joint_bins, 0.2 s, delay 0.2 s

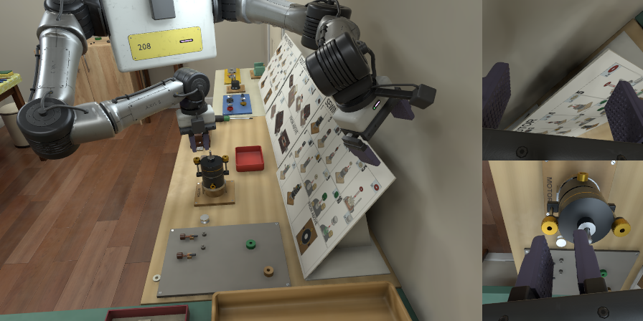R joints 63 17 -93 124 62 -96 114, 301 8 977, 0 1 -100, 13 99 1, 23. L joints 83 18 -82 56 46 -107 -139, 702 254 1131, 11 60 -79, 21 -79 -57, 94. Torso joints 522. Base. Camera 1088 -167 1415, -79 30 -53, 38 92 -5

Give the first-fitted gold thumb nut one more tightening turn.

136 125 121 126 131 136 71 64 128 128 128 128 128 128 128 255 128 128 128 128
